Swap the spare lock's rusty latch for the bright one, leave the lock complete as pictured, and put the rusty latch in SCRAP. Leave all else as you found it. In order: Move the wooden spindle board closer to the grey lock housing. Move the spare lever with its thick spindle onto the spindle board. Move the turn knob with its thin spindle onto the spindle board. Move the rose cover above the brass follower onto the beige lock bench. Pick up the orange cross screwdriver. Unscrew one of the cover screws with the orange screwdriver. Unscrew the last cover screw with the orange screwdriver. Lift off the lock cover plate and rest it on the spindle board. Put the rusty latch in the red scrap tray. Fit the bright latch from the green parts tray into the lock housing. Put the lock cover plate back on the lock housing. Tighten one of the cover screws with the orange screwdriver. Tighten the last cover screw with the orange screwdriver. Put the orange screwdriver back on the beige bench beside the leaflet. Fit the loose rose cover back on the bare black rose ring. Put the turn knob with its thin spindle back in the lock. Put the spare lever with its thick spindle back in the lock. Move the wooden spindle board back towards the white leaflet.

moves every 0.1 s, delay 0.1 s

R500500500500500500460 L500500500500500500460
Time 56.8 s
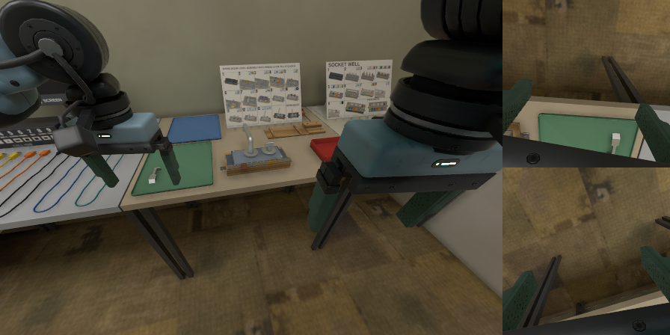C541 R534550281501600500400501494110e610510278 L448561308500600499400500494110e383519268

R502503503501501500460 L497497498500501500460
R504507509502502500460 L492491495500503500460
R508513518505503499460 L484482489500506500462
R513520528508505499472 L475473483500510500500
R517525535510506499500 L469468480500512500500
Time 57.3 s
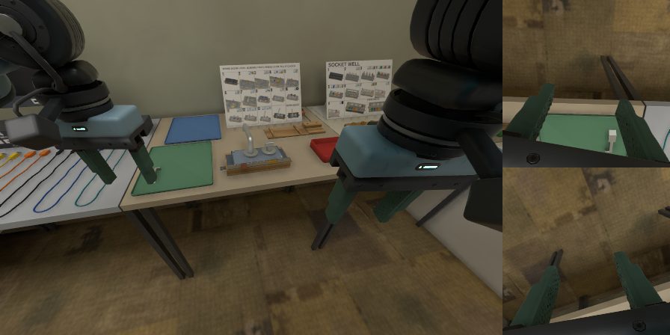C541 R536554287502600506400502497051e612512278 L443555304500600499400500501059e381518265

R519527538510507499500e513516496 L467466479500512500500
R519528539510507499500e514515495 L467465478500512500500
R519527539511507499500 L467466479500512500500
R519527538512507498500 L473472483500510500500e490495480
R519527539511507498500 L481481488500507500500e494492483
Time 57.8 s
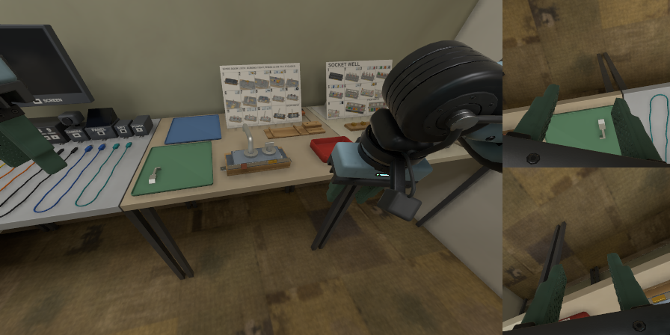C541 R546569307505597524401502510045e619521276 L425537293501600500403501524057e371517252

R519527539511508499500 L490489493500504501500e497493489
R520527539511508499500 Le500496497
R519527538511507499500
R518526537511506499500
R515521530509505499500
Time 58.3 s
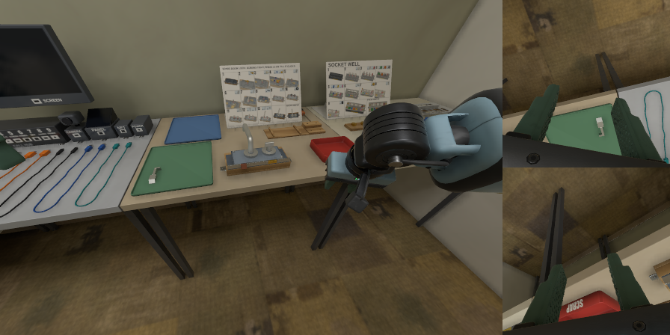C541 R556584328511590541403501524045e622530276 L422533290500600500404500529057e369514247

R511514521506504499500
R506507511504503499500
R502502504502501500500
hold
hold
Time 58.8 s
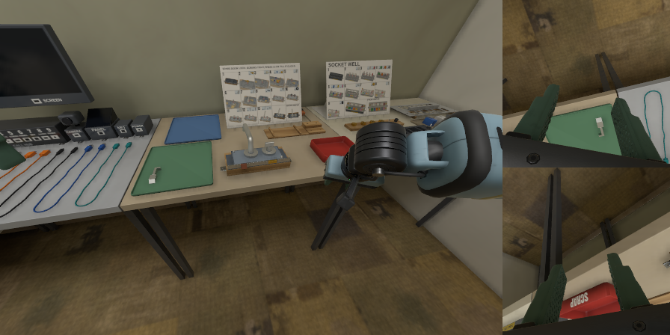C541 R560589336514587548404500529045e623535276 L422533290500600500404500528057e369514247

hold
B501499501
B502497502
B504493505
B507490508
B509486510
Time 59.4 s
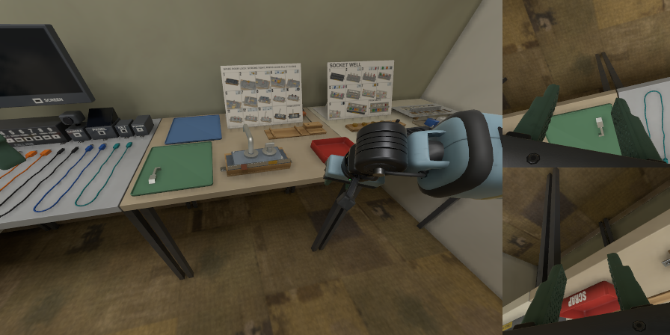C541 R560589336514587548404500529045e623535276 L422533290500600500404500529057e369514247

R500501501 L500500501 B511483512
B513480515
B515478517
B517475519
B519473521
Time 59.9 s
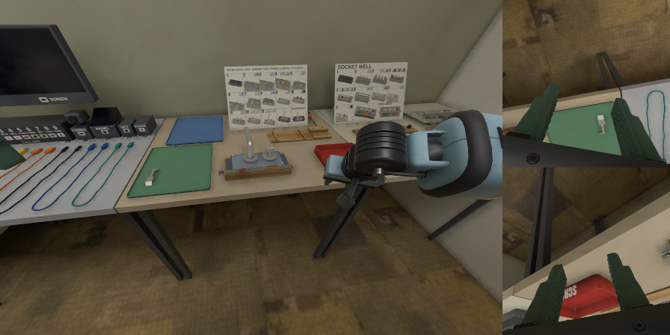C541 R560589336514587548404500529045e622535275 L422533290500600500404500528057e369514247

B521471523
B522469524
B523466525
B524465527
B525464528
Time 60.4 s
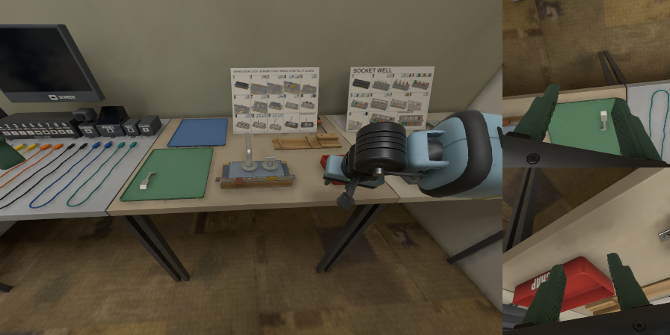C541 R560589336514587548404500529045e622535274 L422533290500600500404500528057e368514247

B526463529
B526462529
B526462529
B527461529
B527461529
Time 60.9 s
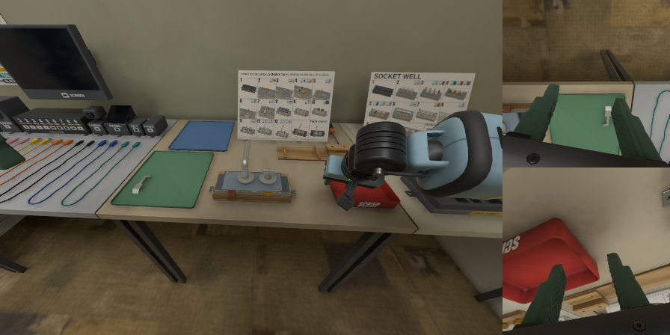C541 R560589336514587548404500529045e621535274 L422533290500600501404500528057e368514247

B526462529
B526463529
B525464528
B524466526
B523467525
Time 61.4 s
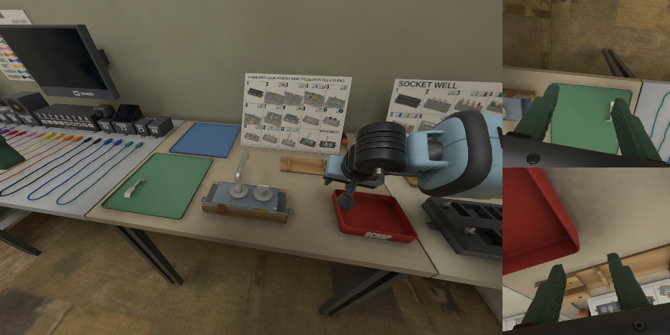C541 R560589336514587548404500529045e621535274 L422533290500600500404500528057e368514247

B522469524
B520471523
B518473521
B516475519
B515478516
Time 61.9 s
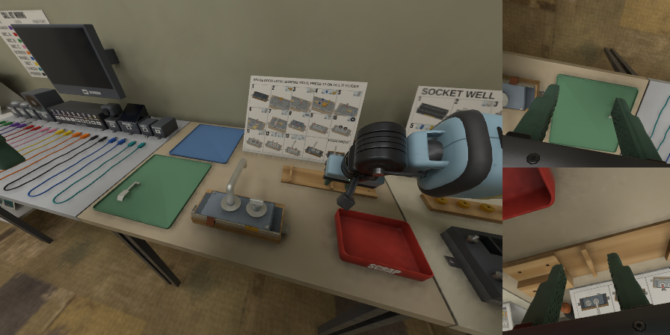C541 R560589336514587548404500529045e622535274 L422533290500600500404500528057e368514247

B513481514
B511484512
B509487510
B506490508
B504493505
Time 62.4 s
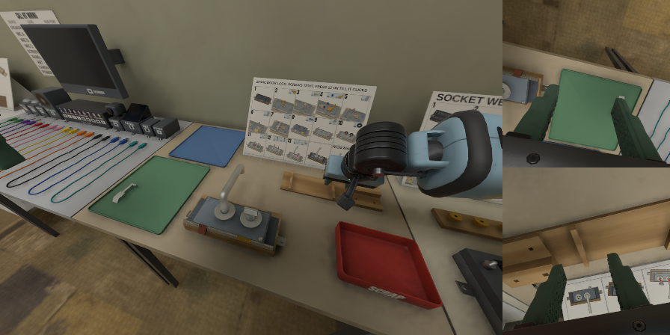C541 R560589336514587548404500529045e622535276 L422533290500600500404500528057e369514247

hold
hold
hold
hold
hold
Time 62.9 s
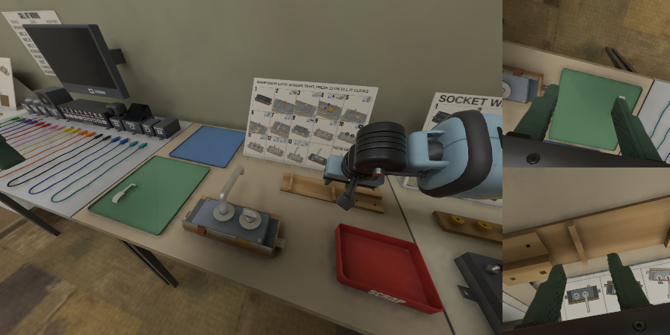C541 R560589336514587548404500529045e623535276 L422533290500600500404500528057e370514247

R502504499
R503507497
R503509496
R503508497
R502505499
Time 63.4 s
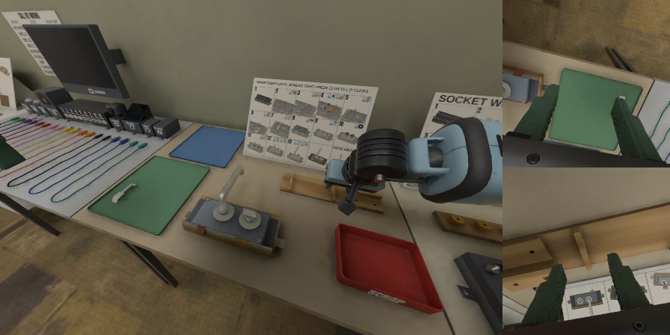C541 R561592335514587548404500529045e623536276 L422533290500600500404500528057e369514247

hold
hold
R503505506
R505511513500501499500
R507517519
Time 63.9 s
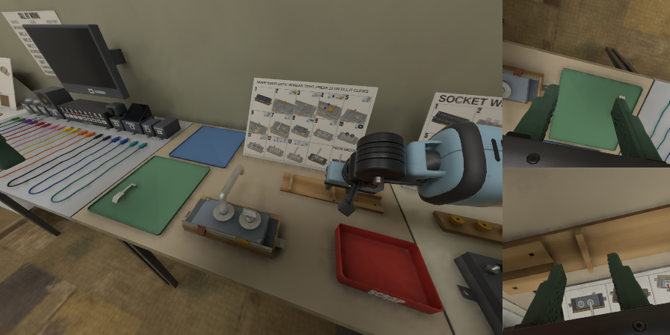C541 R563594337515587548404500529045e624537275 L422533290500600500404500528057e369514247

R507519521
R506517516
R504513509
R502508505
hold
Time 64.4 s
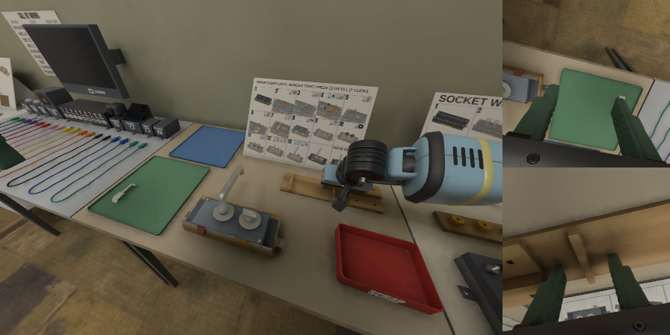C541 R565603344515587548404501530045e622541278 L422533290500600500404500528057e369514247

R500501500
R500500500500500500460
R500500500500500500460
R500500500500500500460
R500500500500500500469
hold
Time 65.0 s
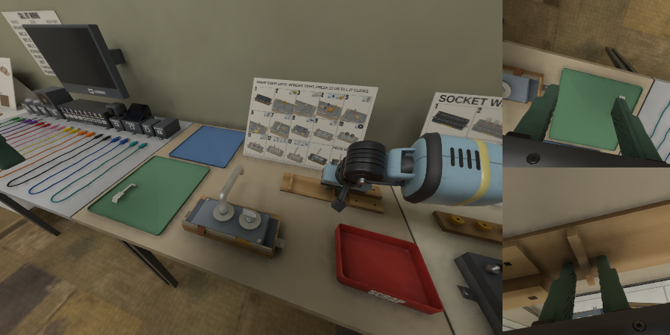C541 R565603345515587548404501530016e622542278 L422533290500600500404500528057e369514247

hold
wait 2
R500494500
R499488499
R496483498
R491483496
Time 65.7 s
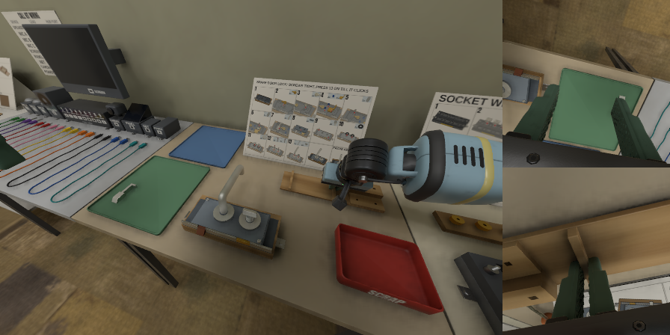C541 R565601344515587547404501530007e622541278 L422533290500600500404500528057e369514247

R477488490e490491509
R464495483e480492517
R456499479
R457502479
R468506485
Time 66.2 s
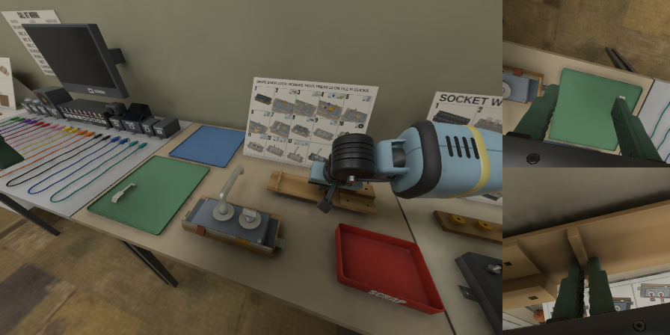C541 R551596337516586548405501530007e615537284 L422532290500600500404500528057e370514247

R482512491
R493514496
R498512499
R500509500
R500506500
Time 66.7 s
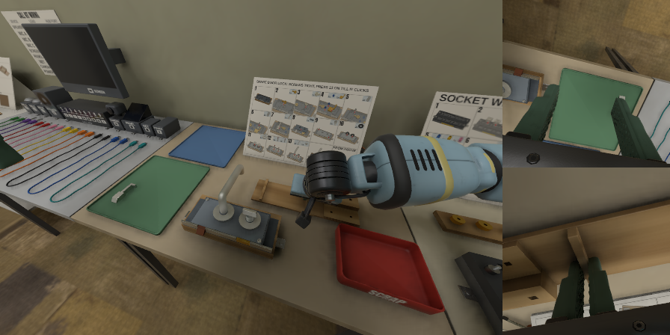C541 R541602333515587548404501530007e608540289 L422532290500600500404500528057e369514247

R500503500
hold
hold
R500503500500500499519
hold
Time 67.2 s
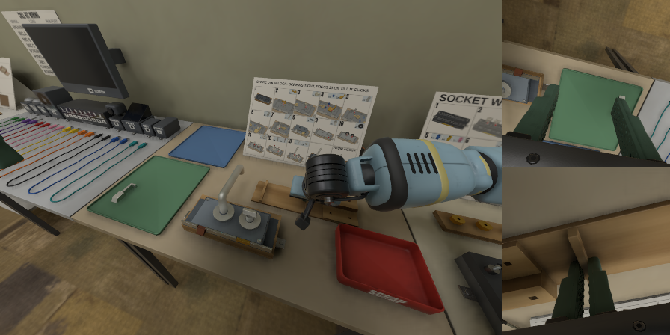C541 R542603333515586548404501530007e608540289 L422532290500600500404500528057e369514247

R500502500500500500500
hold
hold
hold
R500495500
R500487499
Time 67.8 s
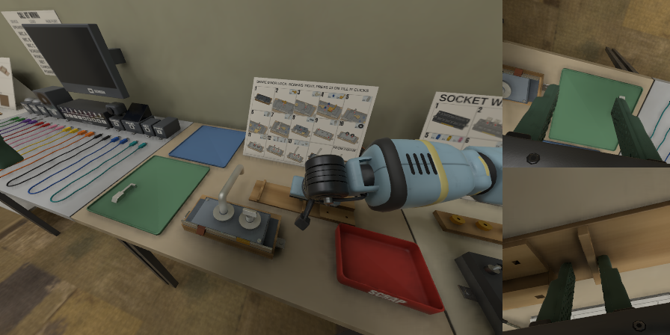C541 R542603333516586548404501530026e607540289 L422532290500600500404500528057e369514247

R498478499499500500500
R495472498499500500519
R488467497497500501500e492480502 Le500500501
R482464495495500502500
R477462494494500502500
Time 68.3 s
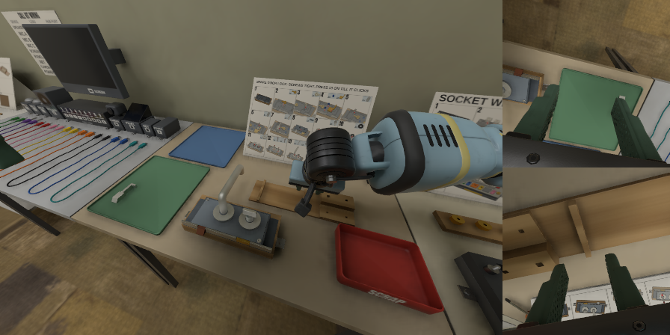C541 R538589332515588545404501530045e606534289 L422533290500600500404500529057e369515247

R474461492493500502500
R472460492493500502500
R470461491492500502500
R466465490491500503500
R461472488490500503500
